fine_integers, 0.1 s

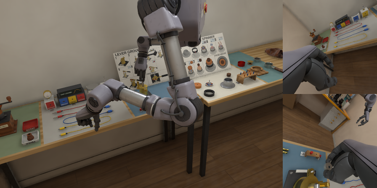R 306 -316 954, 13 2 -99, -19 98 -1, 17, tips 15 30 124, 22 61 125, 5 62 125, -12 43 56, -28 39 51. L 330 299 1030, 0 0 -100, -94 34 0, 14, tips 15 -26 124, 22 -66 126, 5 -44 74, -11 -40 66, -27 -38 59. Base. Camera -176 995 1669, 31 -80 -51, -95 -31 -8
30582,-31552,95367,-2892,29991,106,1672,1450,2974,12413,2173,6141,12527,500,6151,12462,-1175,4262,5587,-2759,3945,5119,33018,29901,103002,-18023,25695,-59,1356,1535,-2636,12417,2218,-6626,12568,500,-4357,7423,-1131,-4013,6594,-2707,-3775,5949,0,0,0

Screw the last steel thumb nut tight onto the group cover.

29527,-32264,94065,-4989,29807,276,216,1658,4653,11918,2076,5278,12253,500,5480,12196,-1153,4181,5647,-2738,3954,5109,33020,29959,103019,-18021,25685,-41,1374,1526,-2618,12419,2189,-6649,12537,500,-4357,7347,-1124,-4013,6517,-2714,-3706,5928,8,-3,0
